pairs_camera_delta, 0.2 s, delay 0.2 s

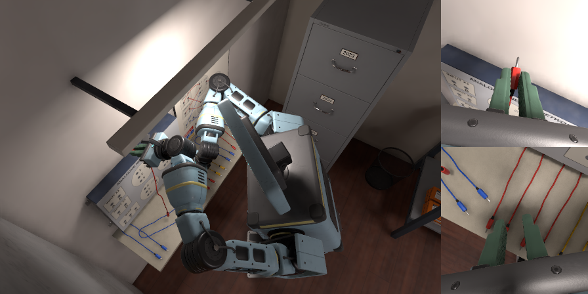R -128 125 1315, -38 53 76, -11 -84 54, 22. L -296 13 975, -85 4 53, 28 -81 52, 11. Base. Camera 1346, 1 -54 -84

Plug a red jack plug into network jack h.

R: position x=+5 y=-2 z=+1 rotation rx=+0.3 ry=+1.2 rz=-0.7 | L: position x=-5 y=-10 z=+8 rotation rx=+0.3 ry=-2.6 rz=-3.6 grip=-11 | base forward=+0 left=+0 turn_left=+0.0
